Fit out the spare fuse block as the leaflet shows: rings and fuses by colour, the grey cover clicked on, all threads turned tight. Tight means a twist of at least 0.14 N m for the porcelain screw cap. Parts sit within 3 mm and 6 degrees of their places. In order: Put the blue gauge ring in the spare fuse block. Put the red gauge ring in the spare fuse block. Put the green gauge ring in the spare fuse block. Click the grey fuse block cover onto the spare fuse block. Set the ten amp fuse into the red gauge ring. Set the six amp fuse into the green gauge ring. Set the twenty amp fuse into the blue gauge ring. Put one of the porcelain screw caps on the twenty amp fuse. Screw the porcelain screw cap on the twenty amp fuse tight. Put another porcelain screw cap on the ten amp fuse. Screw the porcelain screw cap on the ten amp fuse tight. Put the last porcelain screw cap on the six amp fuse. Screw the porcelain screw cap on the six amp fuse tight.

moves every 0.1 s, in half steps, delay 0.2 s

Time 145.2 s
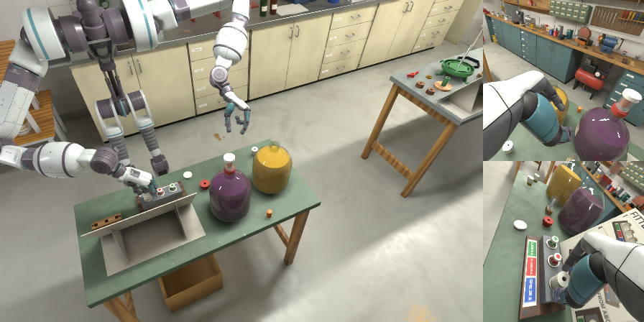C547 R394771453499600498600501503023t522528653i523588654m508555592e256709458 L495720503487575435402500520024t521473654i522412655m508446593e501619636

R502498502504414501500
R500500502502406502500
R502498502502398502500
R502500502503390503500
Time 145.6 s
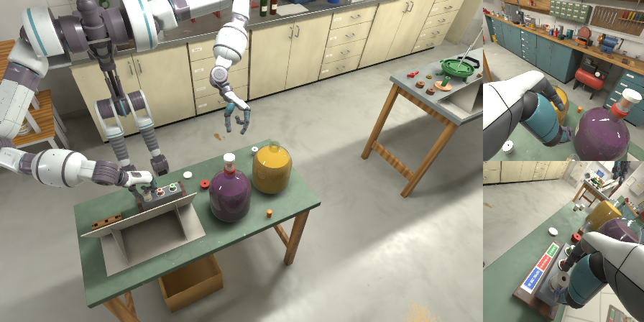C547 R394771453500600498582501558023t522528653i523588654m508554593e265702450 L495720503487575435402500520024t521473654i522412655m508446593e501619636

R504498501501386504500
R502500502501386504500e623474473
R502500502501388506500
R502498500499410506500
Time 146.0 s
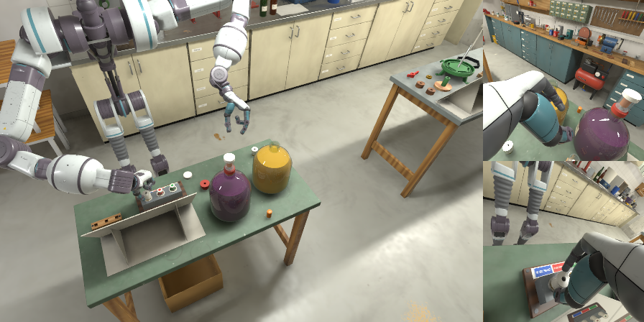C547 R394771453502600499510501599023t522528653i523588654m508555593e290699443 L495720503487575435402500520024t521473654i522412655m508446593e501619636

R502498500499438504500
R498498500499468504500
hold
hold
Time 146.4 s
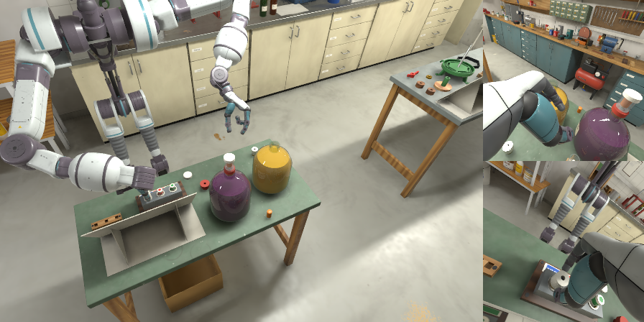C547 R394771453501600500459501591023t522528653i523588654m508555593e302696442 L496720503487575435402500520024t521473654i522412655m508446593e501619636

R502500500500498500500
hold
R500500500
hold
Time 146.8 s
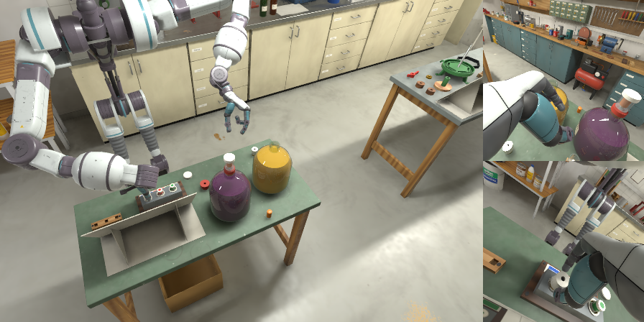C547 R394771453500600500453500588023t522528653i523588654m508555593e304695442 L495720503487575435402500520024t521473654i522412655m508446593e501619636

Rt500504500i500497500
R500500498500502500500i500496500
Rt500504500i500496500
R500500500500502500500t500503500i500496500
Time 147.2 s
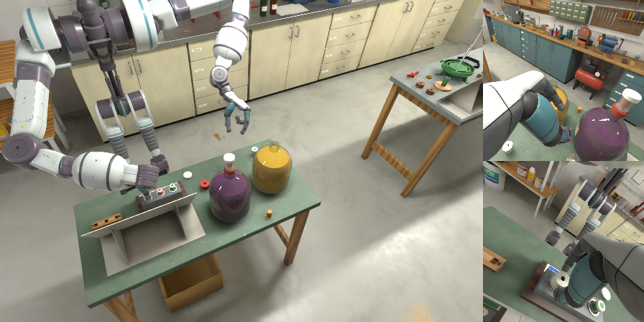C547 R394771453500600500453500588021t522530653i523587655m508555593e304695441 L495720503487575435402500520024t521473654i522412655m508446593e501619636

Rt500503500i501496500
R498500500500502500500t500498500i501496500
Rt500504499i500496499m500500499
R500502500500504500500t501511498i501491498m500500496
R500500500500512500500t502518496i502486496
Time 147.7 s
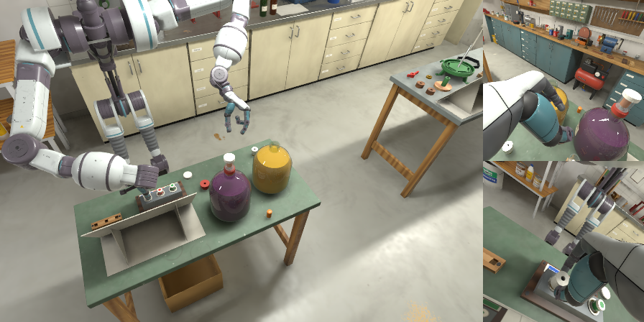C547 R394771453500600500455500589017t521531653i523582655m508555593e303696442 L495720503487575435402500520024t521473654i522412655m508446593e501619636

R500500500500526500500m500500496e482500500
R500500500500556500500t502517496i502485496m500500496
R500500500500590500500m500500496
R498500498500610498500m500500496e393526517
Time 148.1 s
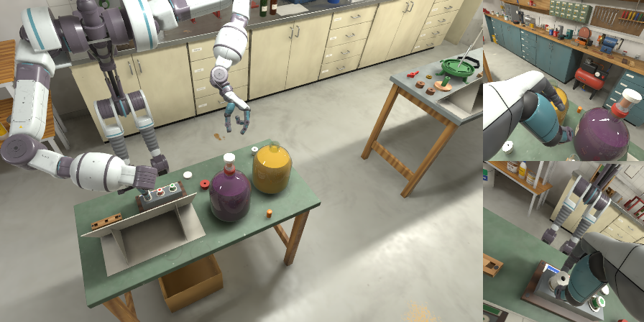C547 R394771453499600500467500594015t521533653i523581654m509555588e299696442 L495720503487575435402500520024t521473654i522412655m508446593e501619637

R498500498500614498500
R498500498499614496500m500500496
R498500498499612496500e384512530
R498498500499602496500m500500496
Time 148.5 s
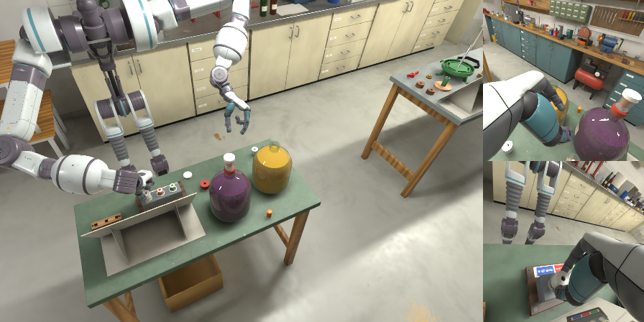C547 R394771453498600499531502595015t521533653i523581654m509555584e284700444 L495720503487575435402500520024t521473654i522412655m508446593e501619637

R498498500499592496500
R498500500499586494500
R498500500499582494500
R498498500497580497500
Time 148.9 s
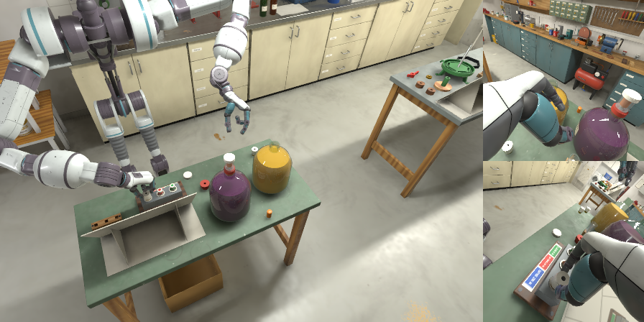C547 R394771452498600500586502551014t521533653i523581655m509555579e264702450 L495720503487575435402500520024t521473654i522412655m508446593e501619636

R500500500498580498500
R500500500498584498500
R500498500498586498500
R500500500496594499500
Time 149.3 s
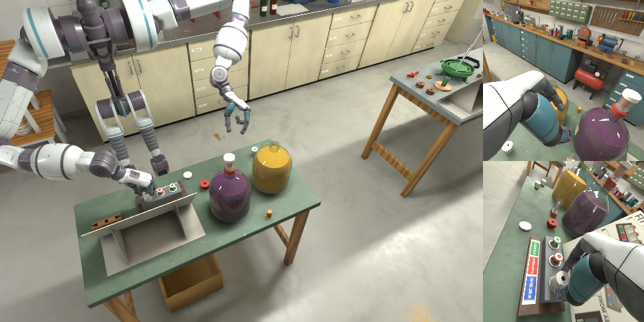C547 R394771452499600501600501496014t521534653i523582655m509555579e255708457 L495720503487575435402500520024t521473654i522412655m508446593e501619637

R500500500496604499500
R500500502496612501500
R500500502496616501500e595596578
R500500502495616503500
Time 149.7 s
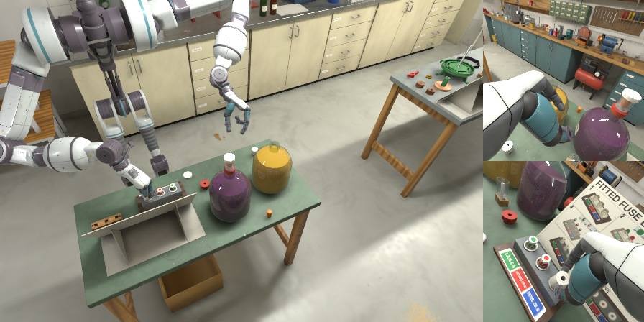C547 R394771452500600501577501436014t521533653i523581655m509555579e258723470 L495720503487575435402500520024t521473654i522412655m508446593e501619636

R500500502495616503500
R500500502497604503500e624558563
R500500502497576505500
R500500502497544505500
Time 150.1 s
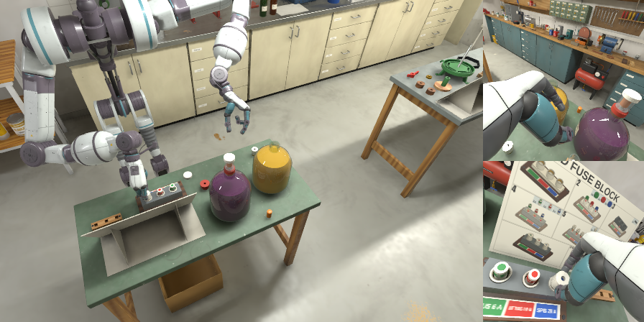C547 R394771452501600501507501400015t521533653i523581655m509555579e278742486 L495720503487575435402500520024t521473654i522412655m508446593e501619637

R500500500499520504500t504516496m500501500
R500500500
hold
hold
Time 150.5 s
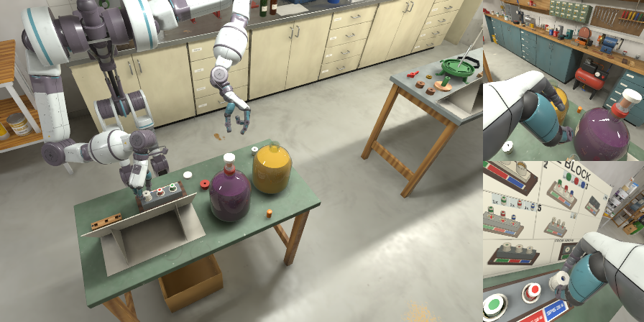C547 R394771452501600500470500405015t521533653i523581655m509555579e291746493 L495720503487575435402500520024t521473654i522412655m508446593e501619637

Rt501509498i501492498
Rt500501500i500499500
Rt500499500i500501500
R500500500500498500500
R500500500500496500500t500499500i500501500
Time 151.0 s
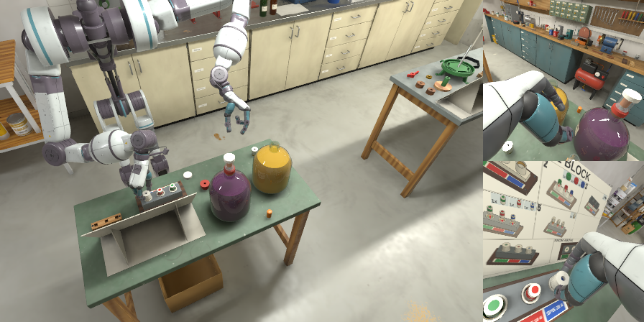C547 R394771452500600500469500405017t522532653i523583655m509556579e292746492 L495720503487575435402500520024t521473654i522412655m508446593e501619637

R500500500500492500500
R500500500500480500500t500496500i499504500
R500500498500464500500
R500500498500432500500m500499502e416466455
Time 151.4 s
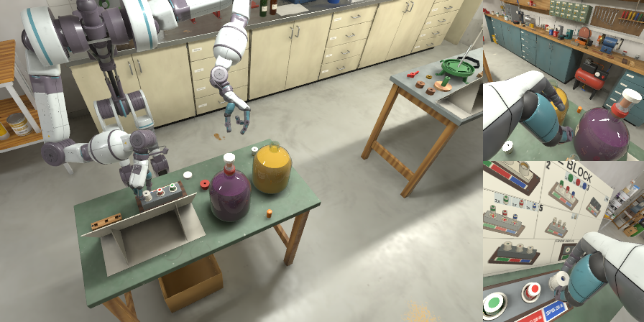C547 R394771452500600500474500404019t522531653i523584655m509556579e291746492 L495720503487575435402500520024t521473654i522412655m508446593e501619637

R500500498500404500500i500501500m500499507
R497498497502390500500m500498509e374426427
R500498498503386497500m500499509
R500498498503384497500t500501500m500500503e395402423
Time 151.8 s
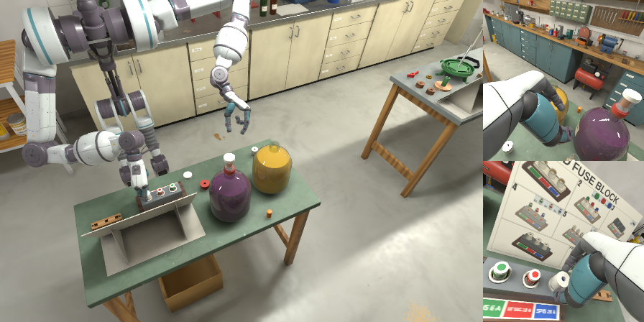C547 R394771452498600499525499403023t522527653i522587655m509554584e277740484 L495720503487575435402500520024t521473654i522412655m508446593e501619637

R500498502503386497500m500500503
R502496500505396497500m500500503
R502496498505406497500
R502498498505412497500m500501502
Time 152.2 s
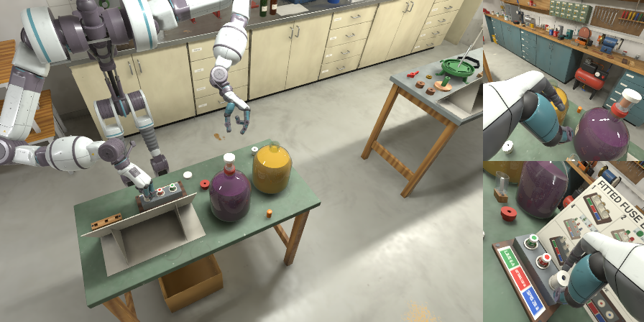C547 R394771453497600498587501451022t522528653i522588655m509553590e258722468 L495720503487575435402500520024t521473654i522412655m508446593e501619637

R502498498505416497500
R502498500506418499500
R502498500506418499500
R502500500504416501500
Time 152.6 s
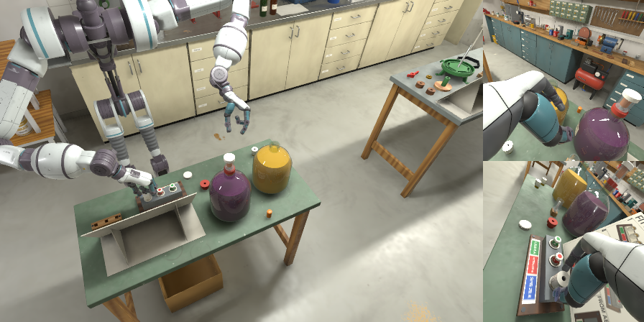C547 R394771453499600498599501510022t522528653i522588655m509554593e256706456 L495720503487575435402500520024t521473654i522412655m508446593e501619637

R502500500504416501500
R502498502504408501500
R502498502502398502500
R502500502502390502500e614484469
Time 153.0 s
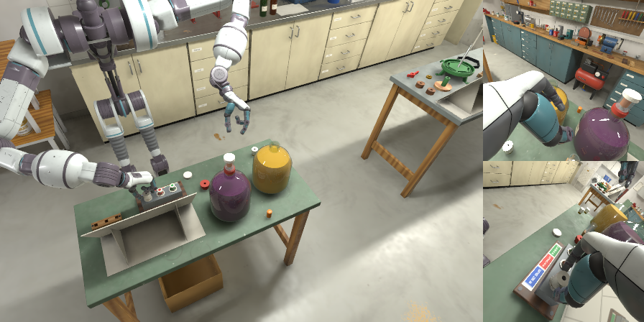C547 R394771452500600499577501564022t522528653i522588655m509554593e265700448 L495720503487575435402500520024t521473654i522412655m508446593e501619637

R502500502501386504500
R502498502501386504500
R503500503501388504500e619476480
R502498502499408504500
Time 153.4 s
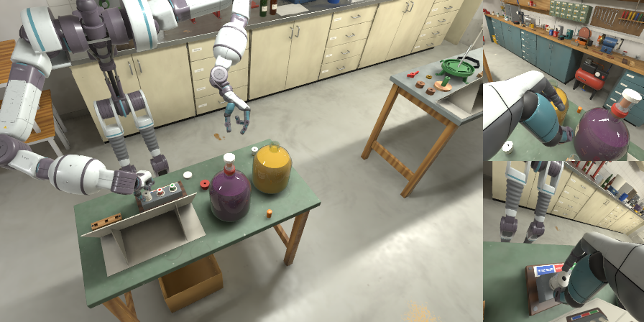C547 R394772453502600499511501599022t522528653i522588655m509554593e285697443 L495720503487575435402500520024t521473654i522412655m508446593e501620637

R502498500499438504500
R500498498499468504500
R500500500
hold
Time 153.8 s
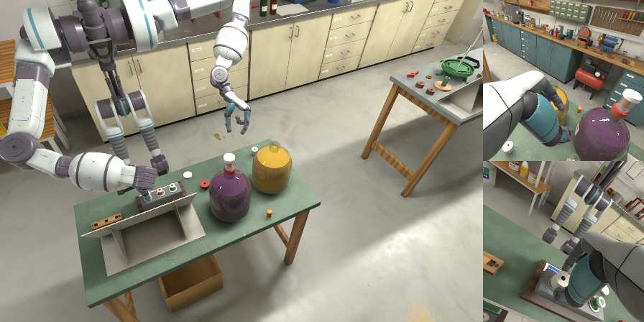C547 R394771453501600500455500589022t522528653i522588655m509554593e303693440 L495720503487575435402500520024t521473654i522412655m508446593e501619636

hold
Rt500501500i500498500
R502498502t500505500i501495500
Ri501494500
Rt499505500i500494500
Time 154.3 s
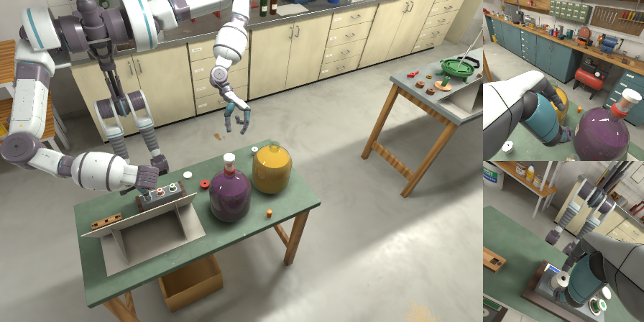C547 R394772453500600500454500589021t522529653i522587655m509554593e304693440 L495720503487575435402500520024t521473654i522412655m508446593e501619636

R500500500500502502500t500499500i500498500
Rt500506499i501494499m500500499
R500502500500502500500t501512497i502488497m500500496
R500502500500504500500t501517495i502484495
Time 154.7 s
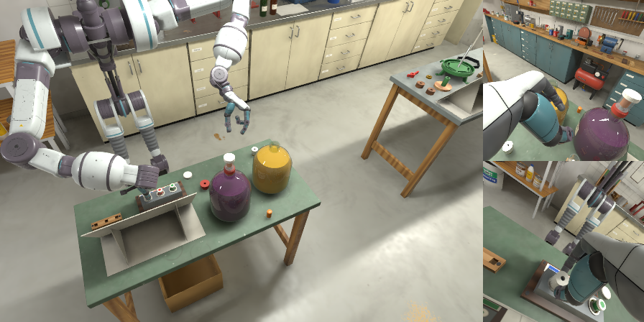C547 R394771453499600500454500589017t522531654i523583655m509554593e304693440 L495720503487575435402500520024t521473654i522412655m508446593e501619636

R500500500500514500500t501516496m500500496
R500500500500530500500t501517496i502484496m500500496
R500500500500564498500t502517496m500500496e442512505
R500500500500594498500m500500496
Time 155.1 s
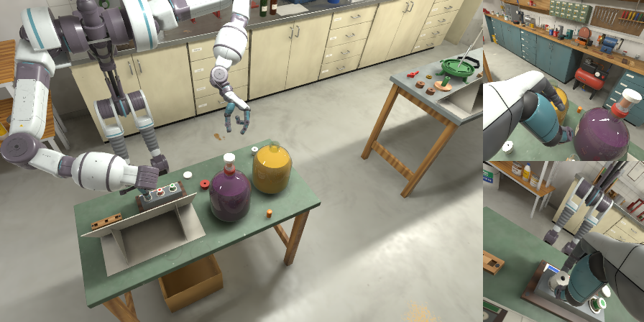C547 R394771453499600500458500591014t521533653i523581655m509554589e304694441 L495720503487575435402500520024t521473654i522412655m508446593e501619636

R498500498500610498500
R498500498500614498500m500500496e380520522
R498500498499614496500
R498498500499610496500m500500497
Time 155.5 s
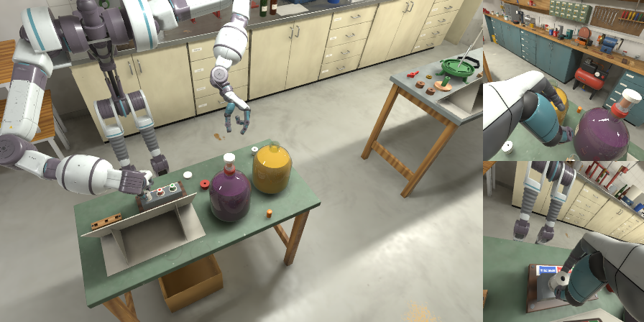C547 R395771453498600499515501599015t521533653i523581655m509554584e289697442 L495720503487575435402500520024t521473654i522412655m508446593e501619637

R498498500499600496500m500501498
R498498500499592496500
R498498500497586497500e432532544
R498500500497584497500
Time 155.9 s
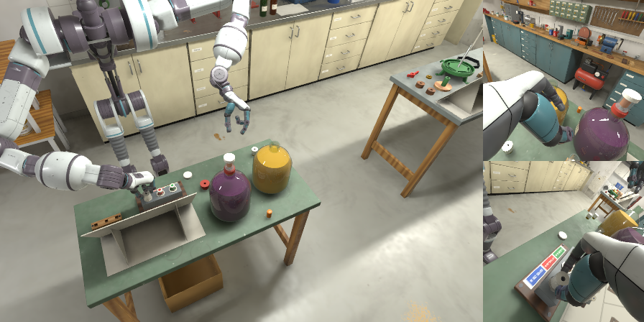C547 R395771452498600500584502554015t520533653i523581655m509555579e264700449 L495720503487575435402500520024t521473654i522412655m508446593e501619637

R498500500497582497500
R498498502498582498500
R498500502496586499500
R498500502496590499500
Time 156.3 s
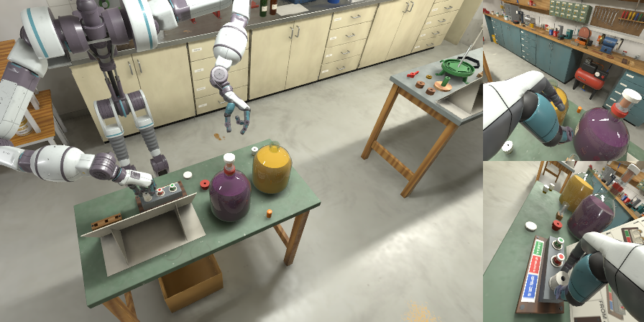C547 R394771452499600501600501498015t521533653i523581655m509555579e255709458 L495720503487575435402500520024t521473654i522412655m508446593e501619637

R498500502496598499500
R500500502496606501500
R500500502497612503500
R500500502497616503500
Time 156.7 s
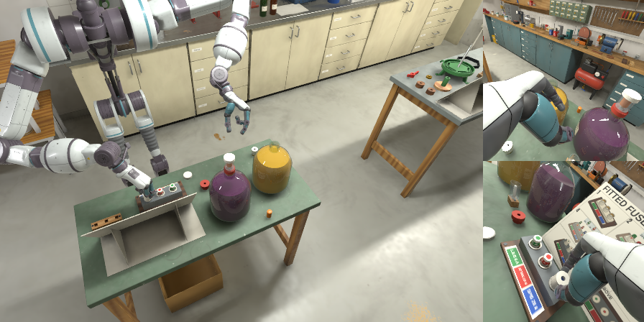C547 R394771452500600502578501438015t521533653i523581655m509555579e259726472 L495720503487575435402500520024t521473654i522412655m508446593e501619637

R500500502495616503500
R501500504495614505500e634570571
R501500504497592505500t504517496m500500499
R501500504497564505500
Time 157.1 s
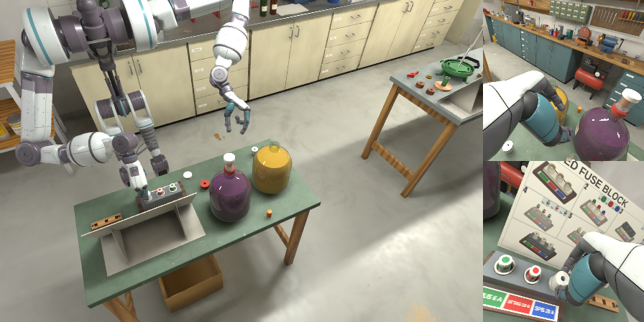C547 R394771452501600501509501400015t521533653i523581655m509555579e281743489 L495720503487575435402500520024t521473654i522412655m508446593e501619636

R500500502497534505500
hold
hold
hold
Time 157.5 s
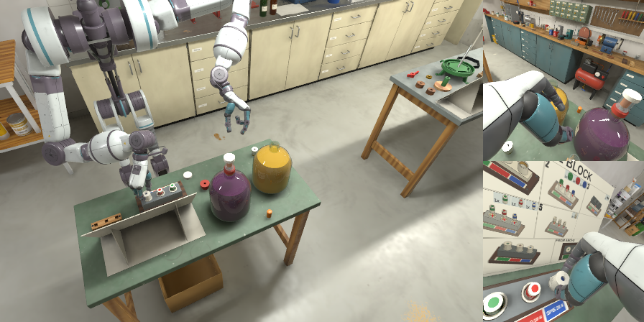C547 R394771452501600500471500404015t522533653i523581655m509555578e291747494 L495720503487575435402500520024t521473654i522412655m508446593e501619636

Rt502515497i502486496
Rt501506499i501494499
Rt500499500i500501500
R502500500500498500500
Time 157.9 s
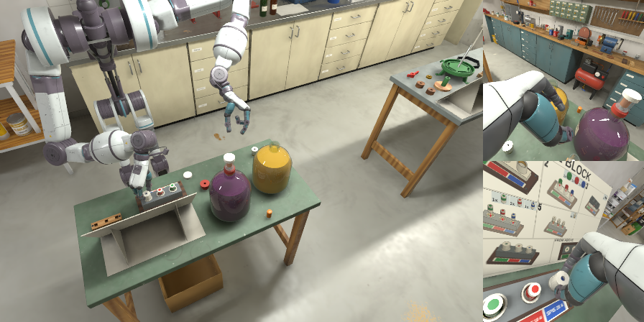C547 R394771452499600500470499405016t522532653i523582655m509555578e292747494 L495720503487575435402500520024t521473654i522412655m508446593e501619636

R502500500500496500500t500499500
R500500500500492500500i500500499
R500500500500480500500t501498500i500502500
R500500500500464500500t500495500i499506500m500499503e455482473
R500500498502432500500t500496500i499506500m500499507
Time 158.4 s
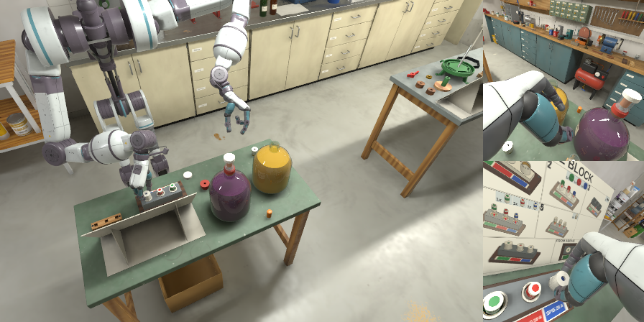C547 R394771453499600500474499403018t522531653i523584655m509555578e291747493 L495720503487575435402500520024t521473654i522412655m508446593e501619636

R500500498502404500500t500499500i500503500m500501509e388446436
R497500497502390500500m500500508
R500498498503386497500i500499500m500500507e383414425
R500498500503384497500
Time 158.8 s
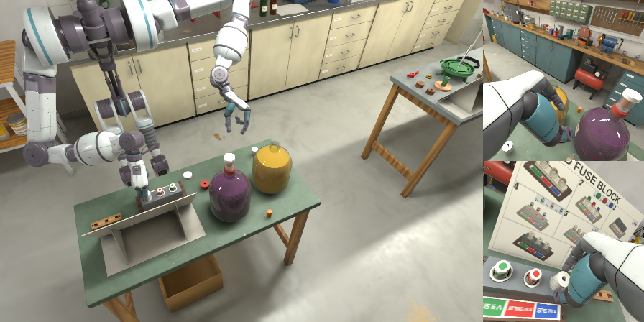C547 R394772452497600499536500407024t522528653i522589655m509555588e272737481 L495720503487575435402500520024t521473654i522412655m508446593e501619636

R500496500505386497500
R500498500505396497500m499500501
R502496498505406497500e470410429
R500498498505414497500m500500501
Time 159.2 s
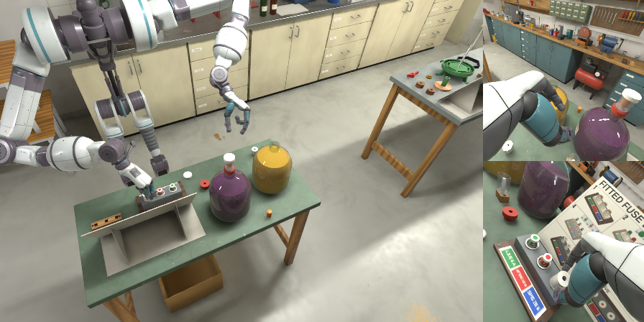C547 R394772453497600498588502452023t522528653i522589655m509555592e258723469 L495720503487575435402500520024t521473654i522412655m508446593e501620637

R502498498506416499500
R502500500506418499500
R502498500506418499500
R500500500506416499500
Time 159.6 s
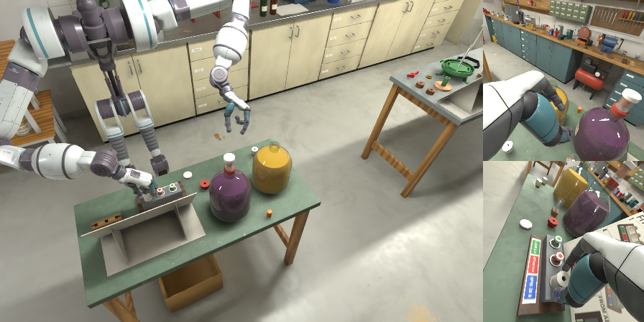C547 R394772453498600498599502511023t522528653i522589655m509554593e256707456 L495720503487575435402500520024t521473654i522412655m508446593e501619637

R502498500504414501500
R502500502502408502500
R502500502502398502500
R502500502503390503500
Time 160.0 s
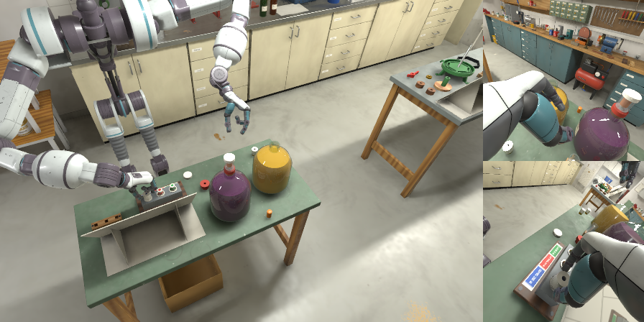C547 R394772453500600498570501571023t522528653i522589655m509554593e269700447 L495720503487575435402500520024t521473654i522412655m508446593e501619637

R504498501503386503500e623482471
R504498501501386504500
R502500502501388504500
R500500502501410506500e594476488
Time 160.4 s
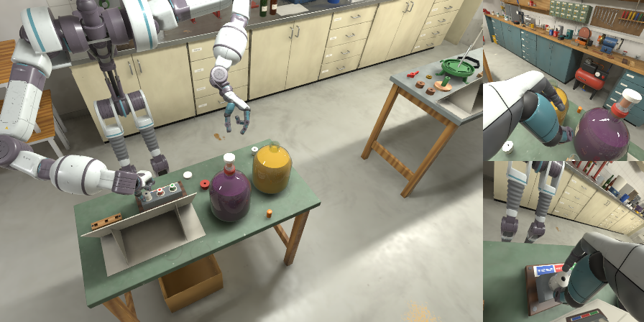C547 R394772453501600500500500600023t522528653i522589655m509554593e291698442 L495720503487575435402500520024t521473654i522412655m508446593e501619636

R500498502499438506500
R500500500499468504500
hold
hold
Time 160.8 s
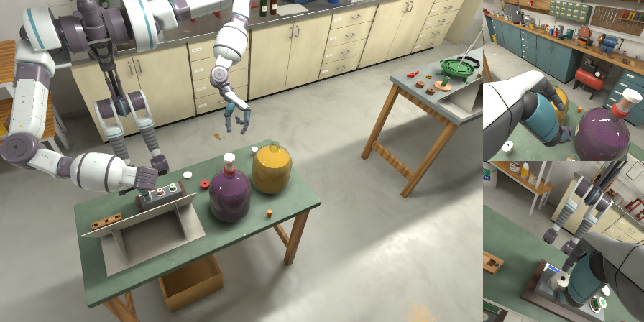C547 R394772453500600500454500589023t522528653i522589655m509554593e304694441 L495720503487575435402500520024t521473654i522412655m508446593e501619636

hold
R500498500t499501500i500498500
R500498500498500500500t500505500i501494500
Ri501494500
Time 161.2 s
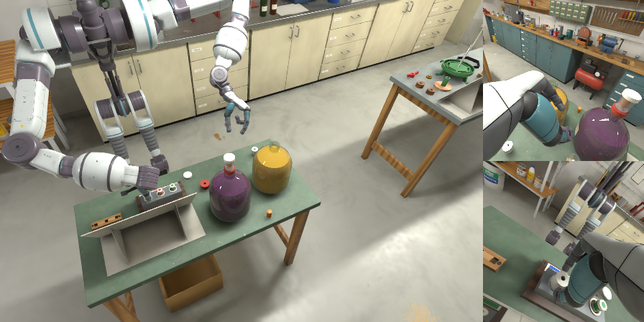C547 R394772453499600500453500588023t522528653i522589655m509554593e305694441 L495720503487575435402500520024t521473654i522412655m508446593e501619636

Rt500505500i501494500
R500500500500502500500t499500500i500497500
Rt500508498i501491498m500500499
R500500500500502500500t501517496i502483495m500499496
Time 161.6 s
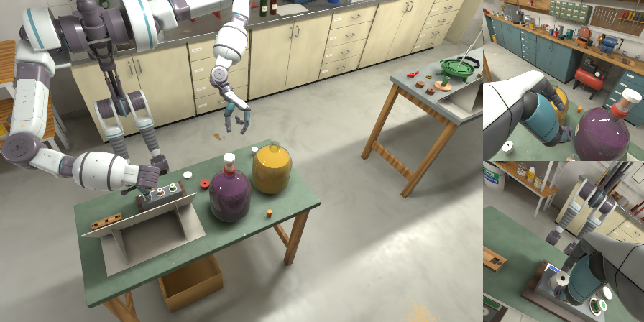C547 R394772453499600499454500589017t521532654i523583655m509554593e305694441 L495720503487575435402500520024t521473654i522412655m508446593e501619636

R500500500500504500500t503524493i504477492
R500500500500514500500m500500496
R500500500500530498500t503524493i504477493m500500496
R498500500500560498500m500500496
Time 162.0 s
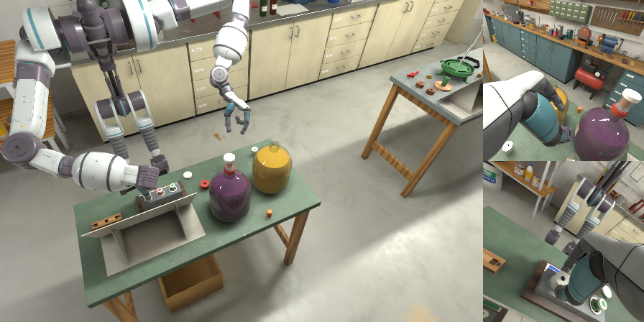C547 R394772453499600499456500590014t521533653i524581655m509554589e304694441 L495720503487575435402500520024t521473654i522412655m508446593e501619636

R498500498500586498500m500500496e418518510
R498500498502600498500
R498498498502604498500m500500496
R498500500500606498500e388516522
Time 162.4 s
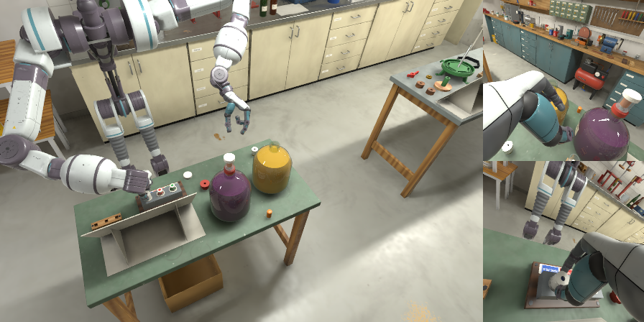C547 R394772453499600499501501600014t520534653i524581655m509554584e295697442 L495720503487575435402500520024t521473654i522412655m508446593e501619636

R498500500499604496500t505524493m500501497
R498498500499600496500
R498498500499594496500
R498498500499588496500t506524493m500501499
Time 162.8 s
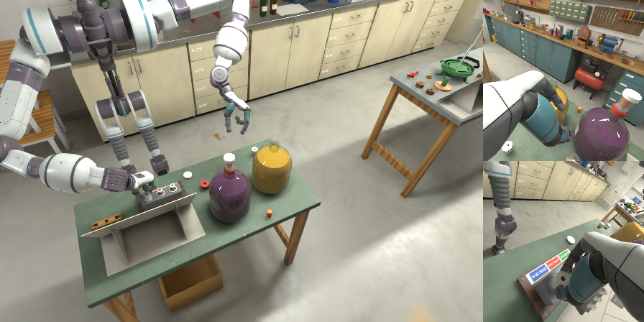C547 R394772452498600499567502574014t520534653i524581655m509555580e274700446 L495720503487575435402500520024t521473654i522412655m508446593e501619636

R498498500499582496500
R498498502497578497500
R498498502497578497500
R498498502497580497500
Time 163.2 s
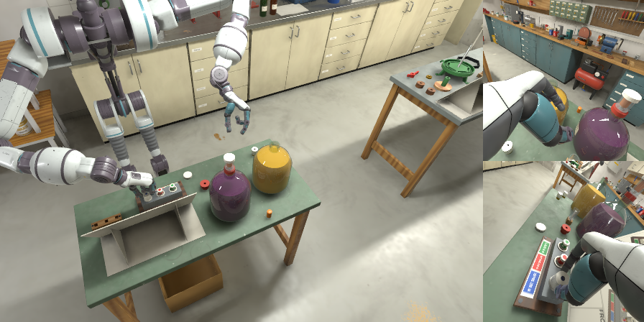C547 R394772452498600500599501515014t521534653i524581655m509556579e258704453 L495720503487575435402500520024t521473654i522412655m508446593e501619636

R498498502498584498500
R500500502496592499500
R500500502496598501500
R500498502496602501500
